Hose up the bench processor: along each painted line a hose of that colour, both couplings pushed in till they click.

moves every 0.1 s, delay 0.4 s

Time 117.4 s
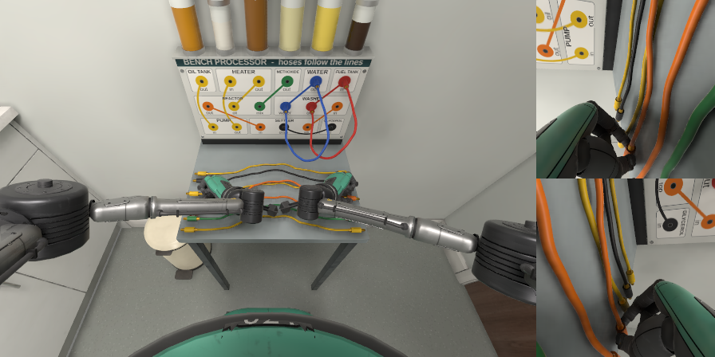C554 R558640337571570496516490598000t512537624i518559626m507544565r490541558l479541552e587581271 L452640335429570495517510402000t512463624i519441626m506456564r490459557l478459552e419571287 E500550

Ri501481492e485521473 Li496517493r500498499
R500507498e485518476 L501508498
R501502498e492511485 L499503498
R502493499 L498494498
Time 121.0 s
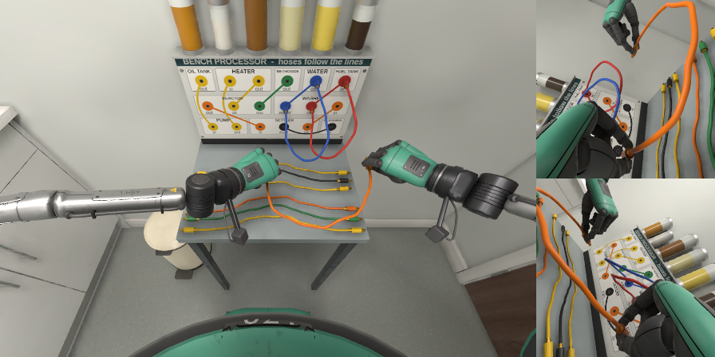C554 R561605338475570567420446526000t510536624i516558626m507545563r490543556l478541551e625545236 L500615339518575564413543474000t506464623i516444625m506455562r490457556l478458551e395561276 E500550

R494493550505496505500t502509497m500500501 L523512540504505495500
R494492551503497504500 L521513541503503497500t506482494
R495492550502498503500t503511497i501490497 L521509542503502498500
R495492546502498502500t503513496i501488496 L520509537503502498500
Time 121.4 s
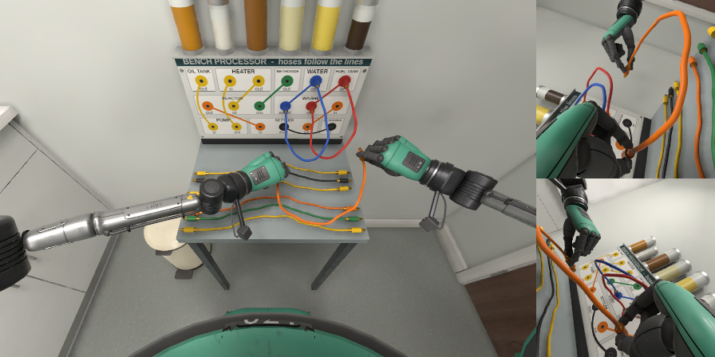C554 R559605353457556571426433508001t512536624i517559626m507545563r490543556l478541551e619560243 L510622351534565568416554490000t506464623i516444625m506455562r490457556l478458551e405578271 E500550

R496493537502499501500t504514495i502486495m500500499 L517507530t511482494
R497495526501500501500t504516494i502485494 L512504522501500499500
R499497513 L506500512t510482495i503516494
Rt504511497i500490497 L502499504t508483495i503514494
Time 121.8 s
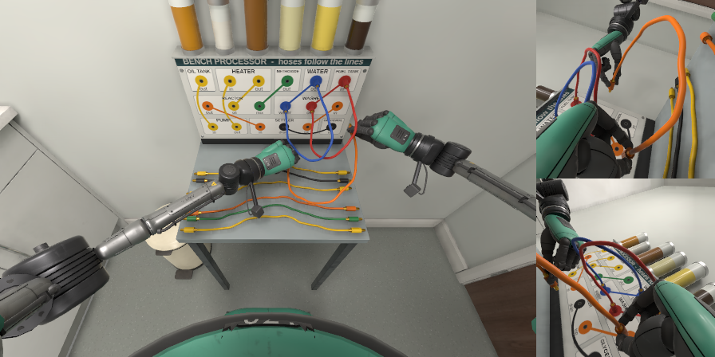C554 R557602370453552571428430504001t511536624i517559626m507545564r490543556l478541551e609567260 L518626365538563568418556494000t506464623i516444625m507455562r490457556l478458551e426589270 E500550

Rt504508498i500493498 Lt506488497i501509497
Lt505490497i500508497
R500500500m500500501 Lm500500501
Lt504489497
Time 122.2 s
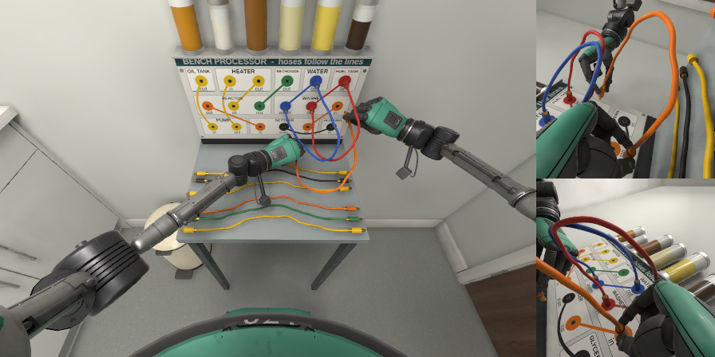C554 R556601377452551571429430503000t511536623i517558626m507545563r490543556l478541551e604568266 L521628371539562568418557495001t510465624i517444626m506455562r490457556l478458551e435590272 E500550

Lr500500501
hold
hold
hold
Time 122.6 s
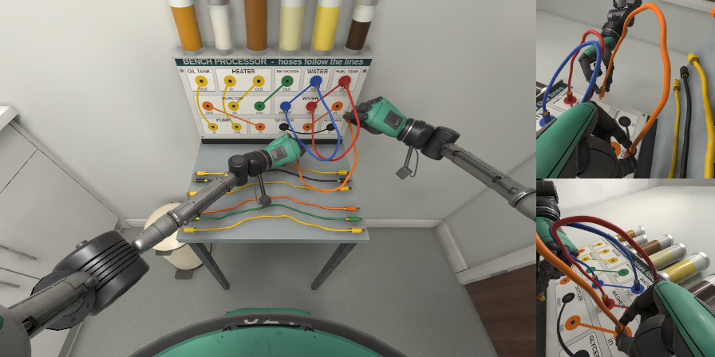C554 R556601377452551571429430503001t511536624i516559626m507545563r490543556l478541551e604568266 L521628371539562569418557495002t512466624i516443626m507455563r490457556l478458551e435590272 E500550

hold
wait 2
R496499503 L507494508
R493499506499501500500 L514488515
R491499508 L518485519t503488497i502510497
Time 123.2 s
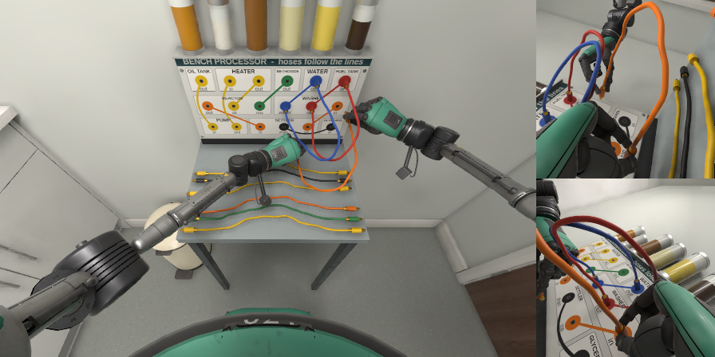C554 R556601377452551571429430503001t511536624i516559626m507545564r490543556l478541551e604568266 L521628371539562569418557495002t513466625i516443626m507455563r490457557l478458551e435590272 E500550

R493500507499501500500 L515489519t503489497i502509497
R493499507499501500500 L513490518t503488497
R494499506 L509491517t503487496i501511496r499500499
R495499506499501500500 L506493516t503485495i501513495
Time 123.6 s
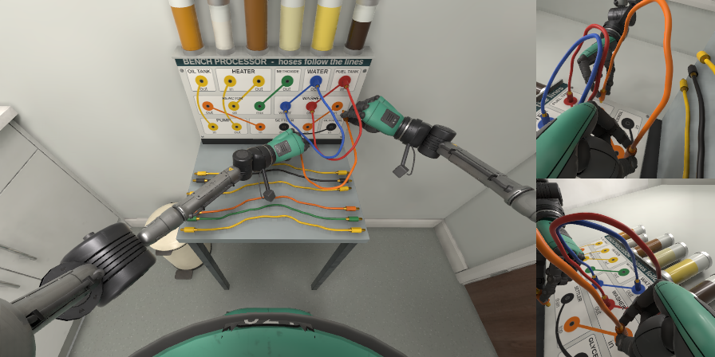C554 R554601379453552571429430504001t511536624i516559626m507545564r490543556l478541551e603568268 L525624375539561569418557495002t513466625i516443626m507455563r490457557l478458551e439587277 E500550

R497500504 L504496514t503483495i502515495
R498500503499501500500 L503498508t504481494i503516494
Lt504480493i503518493m500500499
hold
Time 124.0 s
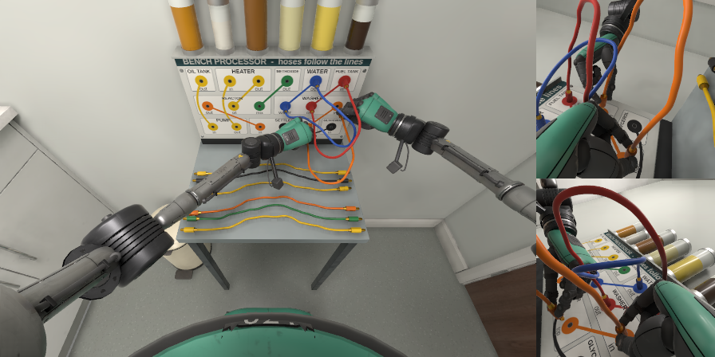C554 R552600382454553571429430506001t511536624i516559626m507545564r490543556l478541551e601568270 L529621382539561569418557495002t513466625i516443625m507455563r490457556l478458551e446582282 E500550

R500499500
hold
Rt502509497l500500501
L501500501
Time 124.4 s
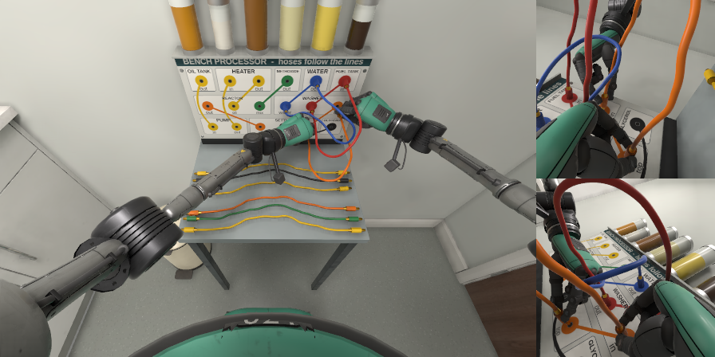C554 R551601383454553571429430507001t511536624i516559626m507545564r490543556l478541551e601568270 L530620384539561569418558495001t513465625i516443626m507455562r489457556l478458551e449581283 E500550

R501499501 L502500502
R501499502 L502500503
R501499503 L502500504
R500500504 L502500505
R500500505 L501500506
